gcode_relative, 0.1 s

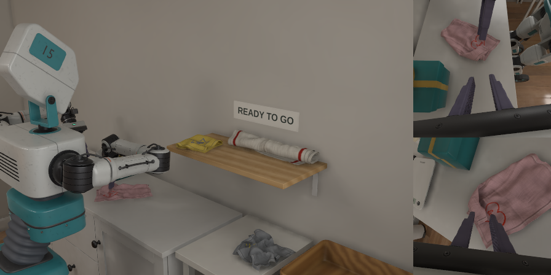R 411 200 106, 18 49 -85, 17 -87 -47, 35. L 409 397 186, 0 -55 -84, -99 -13 8, 34. Base. Camera -529 -1360 839, 68 68 -29, 71 -71 -1

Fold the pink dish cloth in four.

T1 G91 G1 X0.3 Y-6.4 Z6.5 A-0.8 B-0.4 C1.2 S34.5
T2 G91 G1 X-0.3 Y-0.6 Z-0.9 A1.1 B1.7 C3.4 S34.1
